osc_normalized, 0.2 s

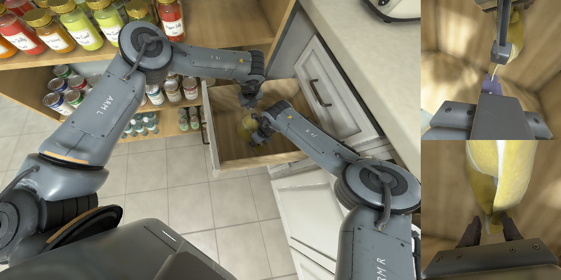R 553 -41 489, 0 -1 -100, 91 -40 0, 45. L 654 78 600, 25 -13 -96, -71 65 -27, 3. Base. Head 31 69. Camera 208 29 1184, 31 19 -93, 52 -85 0

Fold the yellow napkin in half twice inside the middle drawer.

[0.002, 0.000, -0.059, 0.014, 0.005, -0.049, 0.04, 0.000, 0.000, 0.000, 0.000, 0.000, 0.000, 0.98, 0.000, 0.000, 0.000, 0.000, 0.000]
